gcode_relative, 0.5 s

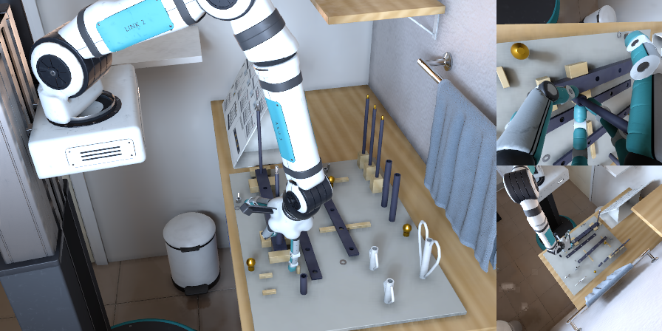R 433 -70 824, -9 57 -82, 92 36 15, 15, tips 0 -15 147, 89 -29 145, 9 14 147, -8 13 146, -89 -29 145. Camera 198 -989 1635, 15 82 -55, 97 -22 -6

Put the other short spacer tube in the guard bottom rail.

G91 G1 X9.8 Y-34.1 Z48.9 A-4.3 B-0.5 C-0.1 S31.6
M100 (thumb) 0.0 -9.0 1.2
M100 (index) 18.2 -6.0 -11.0
M100 (middle) 5.5 6.6 0.0
M100 (ring) -5.4 5.5 1.1
M100 (little) -18.4 -5.6 -11.2
